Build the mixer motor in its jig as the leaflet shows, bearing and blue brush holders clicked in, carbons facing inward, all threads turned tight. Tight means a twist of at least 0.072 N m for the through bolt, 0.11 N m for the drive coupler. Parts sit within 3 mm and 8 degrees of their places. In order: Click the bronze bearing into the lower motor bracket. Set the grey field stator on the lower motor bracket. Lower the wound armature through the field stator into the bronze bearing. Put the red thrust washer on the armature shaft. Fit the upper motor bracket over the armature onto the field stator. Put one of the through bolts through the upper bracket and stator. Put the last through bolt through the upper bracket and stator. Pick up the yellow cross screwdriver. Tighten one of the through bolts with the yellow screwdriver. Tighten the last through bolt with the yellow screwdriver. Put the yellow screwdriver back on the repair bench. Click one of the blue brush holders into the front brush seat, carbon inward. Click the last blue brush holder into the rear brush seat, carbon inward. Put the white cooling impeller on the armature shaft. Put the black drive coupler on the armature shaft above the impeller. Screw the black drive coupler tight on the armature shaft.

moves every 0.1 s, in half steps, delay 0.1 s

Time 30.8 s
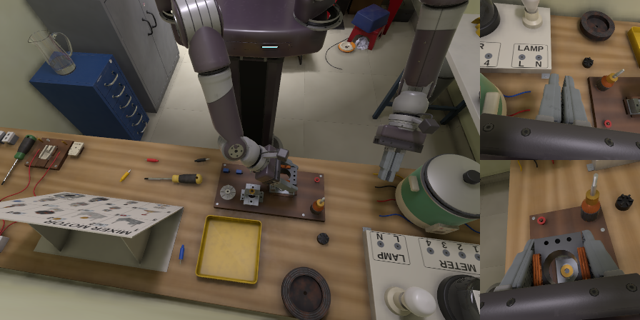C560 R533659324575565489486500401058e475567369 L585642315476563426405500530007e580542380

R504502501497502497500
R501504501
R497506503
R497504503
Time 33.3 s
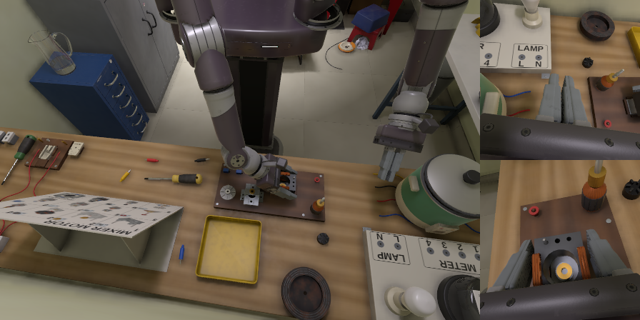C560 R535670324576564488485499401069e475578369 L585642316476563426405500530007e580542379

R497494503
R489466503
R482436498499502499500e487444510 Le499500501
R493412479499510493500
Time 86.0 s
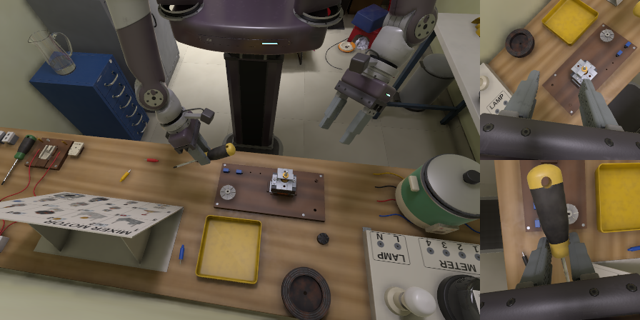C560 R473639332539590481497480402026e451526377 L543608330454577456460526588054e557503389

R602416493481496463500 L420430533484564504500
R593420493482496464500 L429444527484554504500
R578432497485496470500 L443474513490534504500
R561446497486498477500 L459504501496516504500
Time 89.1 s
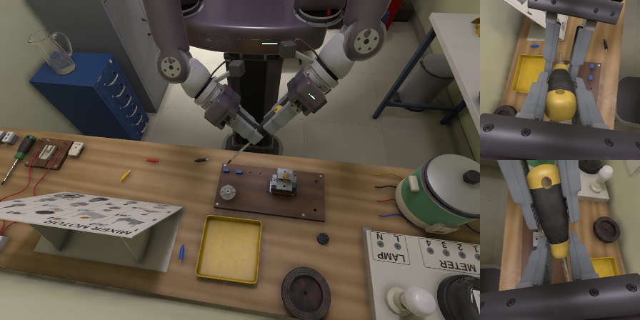C560 R505612330571562467490462408026e458521390 L510607334434572477510538592033e548506384

hold
hold
hold
R500498503499500501524
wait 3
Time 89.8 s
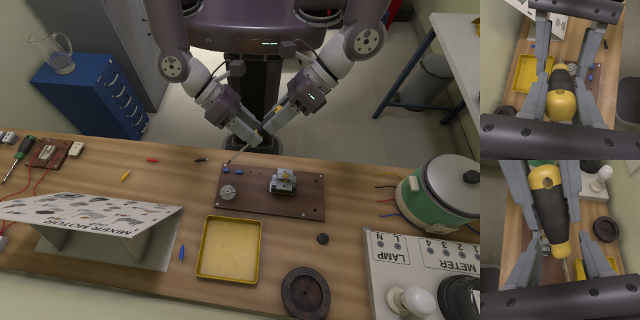C560 R505612330571562466490461408050e458521391 L510607334435572477510538592033e548506383

R490490507
R470474515e484474510 Le500502500
R452462522
R439462526501500501500
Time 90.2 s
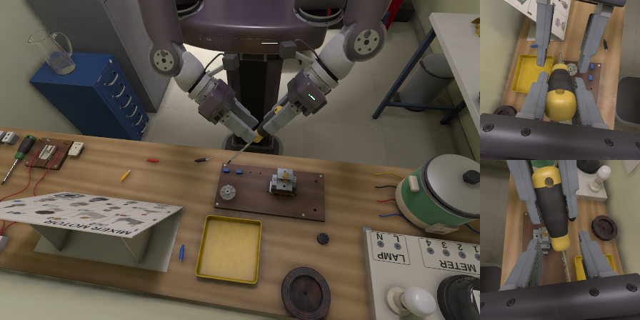C560 R499607332571562466490461409050e455516393 L510607334434572477510538592033e548506383

R426470524504502504500 L500500503506494497500
R418486518504504507500 L503502500514486492500
R430498511503504503500 L506506494526476486500
R457498505499502496500 L509510492536464482500
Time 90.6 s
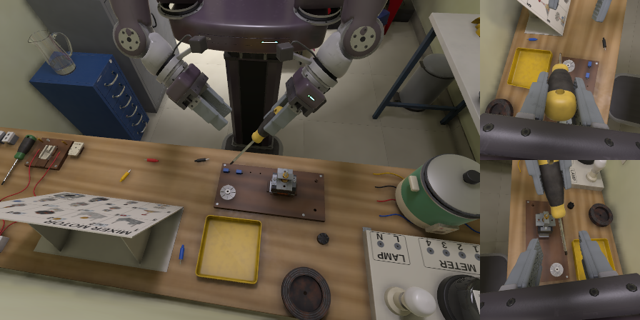C560 R483603336568564465489462408050e449511397 L510608334441578479502527596033e546503382

R480498502496500493500 L512512489540456478500
L513510490537452475500
L513510490534448475500
L511512492536446477500
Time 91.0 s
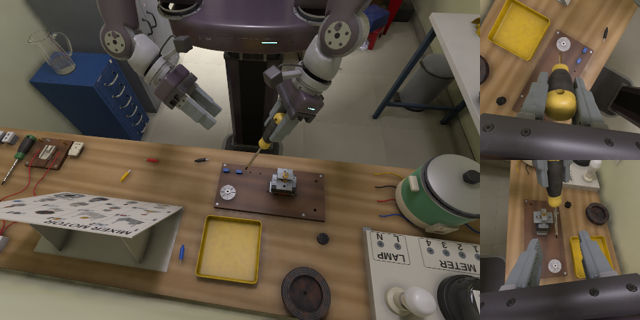C560 R481603336570562464488461409050e447512397 L513611331464592487470501595033e541498375

L511514492534444478500
L511516492530440476500
Re492474460 L511518492523446475500e485506484
L511520495512460469500
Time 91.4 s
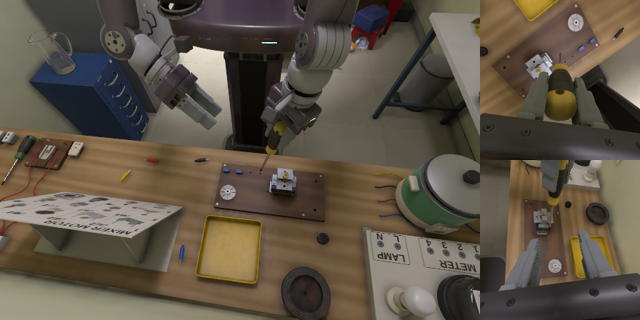C560 R481603336570562464488461409050e447510394 L516615329485599499433491574033e535500368

L509524494503472472500
L504528499500484483500
L503524503500492494500
hold
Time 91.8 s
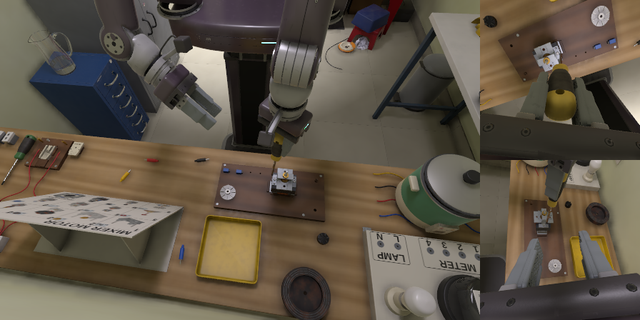C560 R480603337570562464488461409050e446509392 L517621328500600500423500563033e530504364

hold
hold
hold
hold
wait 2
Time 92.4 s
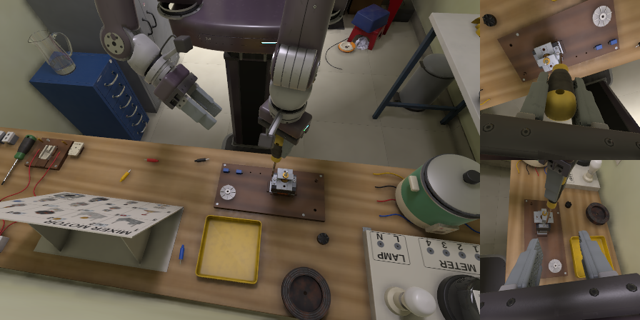C560 R481603336570562464488461409050e446509392 L517621328499600500422500563033e530504364

hold
L510516504500494497500
L517532506500488497500
R501500501 L511528506500492500500
L504516504499506501500
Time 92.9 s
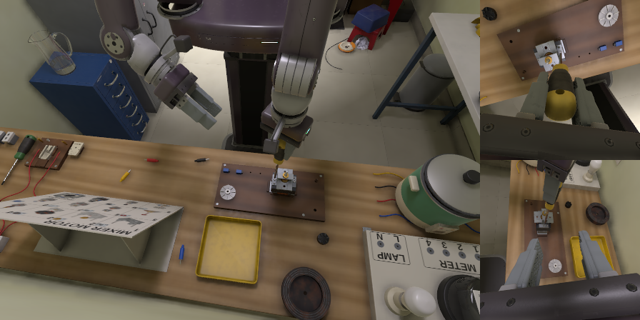C560 R481603336570562464488461409050e446509392 L519626329501600500419500559033e530507362

L501506501500548500500
L499506501499592499500
L499506501499612499500
L499506501500616500500
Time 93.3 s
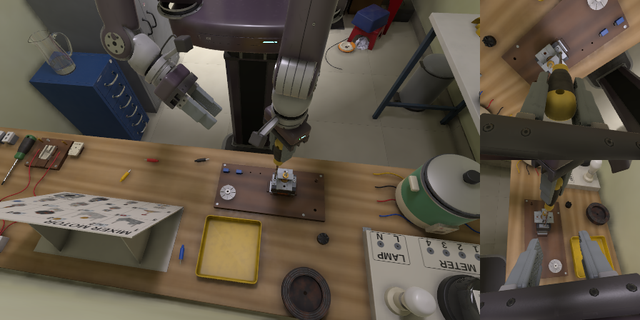C560 R481603337570562464488461409050e446509392 L519626329501600500454501589033e530508361

L499506501500616500500
L499506501500616500500
L497506503500616500500
L499506504500616500500
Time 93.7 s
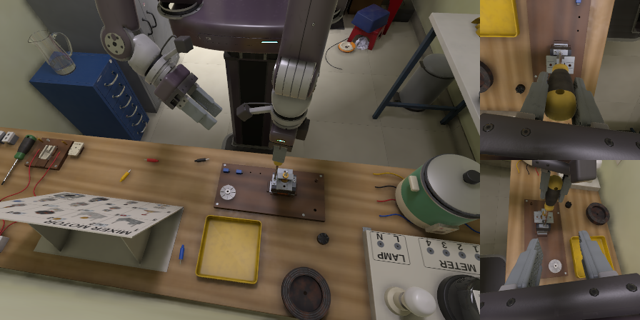C560 R481603337570562464488461409050e446509392 L519626328500600500549500587033e529508361

L499506504500616500500
L499506504500616500500
L500506506500616500500
L500506506500616500500
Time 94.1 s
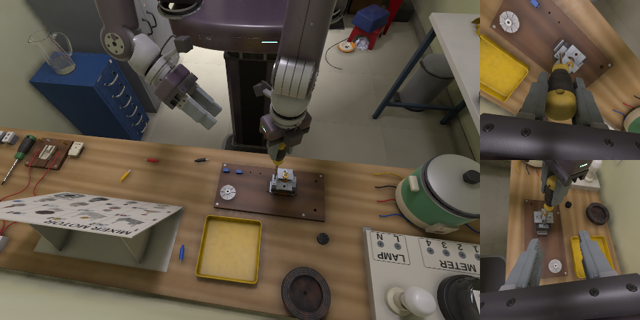C560 R481603337570562464488461409050e446509392 L518626329500600499598500518033e529508361

L500506506501616499500
L500506506501616499500
L500506506501616499500
L503506506501616499500
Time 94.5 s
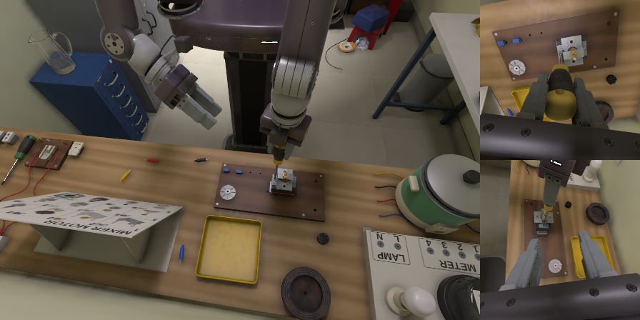C560 R481603336570562464488461409050e446509392 L518626329500600500576500435033e529508361

L503506506501616499500
L503506506501616499500
L504506504501614499500
L504506504501614499500
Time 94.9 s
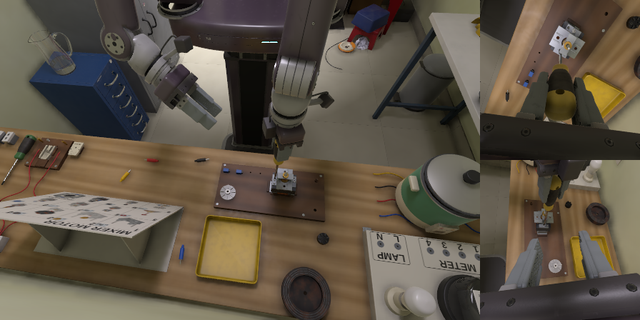C560 R481603337570562464488461409050e446509392 L519626329500600500499500400033e530508361

R501498501 L504506504500616497500
L503506503500616497500
L503506503500616497500
L504506501500616497500
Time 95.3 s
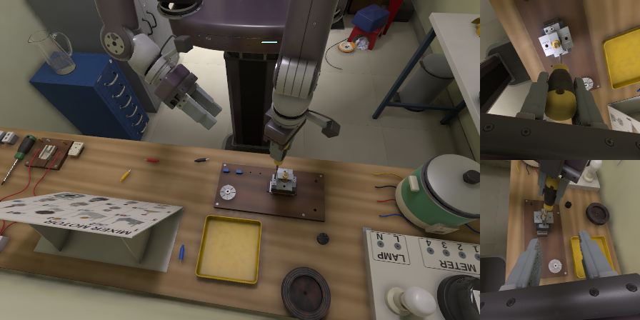C560 R481603337570562464488461409050e446509392 L519626329500600500422500437033e530508361

L504506501501616499500
L503506500500606497500
L501506501499566499500
L503506503500524500500
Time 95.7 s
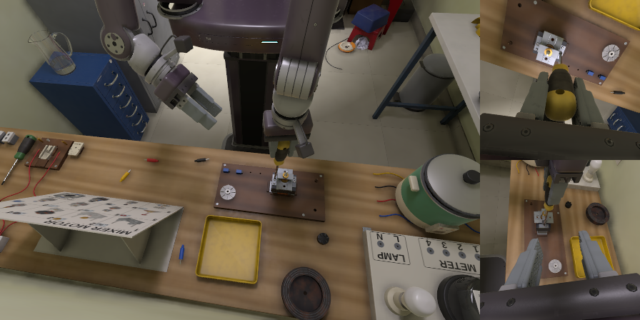C560 R481603337570562464488461409050e446509392 L519626329500600500400500501033e530508361

hold
hold
L500500503500482500500
L500494503500460500500
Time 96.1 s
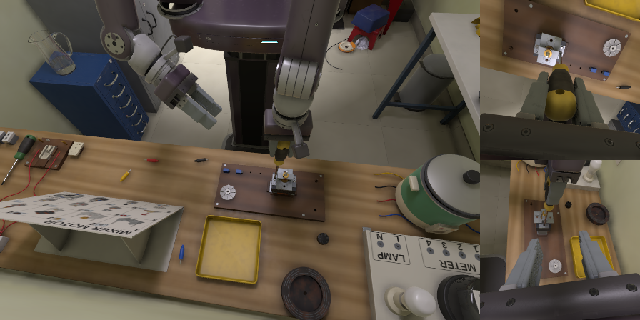C560 R481603336570562464488461409050e446509392 L519626329500600500400500500033e530508361

L500492503500430500500
L501494504500402500500
L500496506500390500500
L500498506501388501500
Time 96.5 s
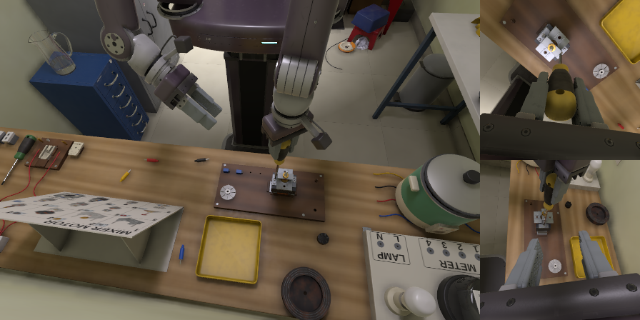C560 R481603336570562464488461409050e446509392 L519626329500600500422500437033e530507362

L499500504501388501500
L499500501500388500500
L497498503499388501500
L497498503500388503500
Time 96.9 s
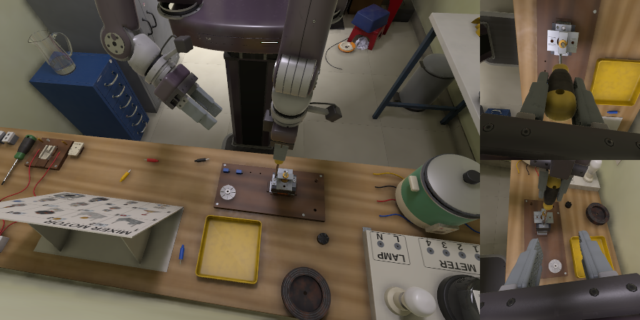C560 R481603336570562464488461409050e446509392 L519626329500600500486500401033e530508362

L500500503501388501500
Re501500501 L499500501501388501500e497498491
L499498501500388500500
L499498501500386500500
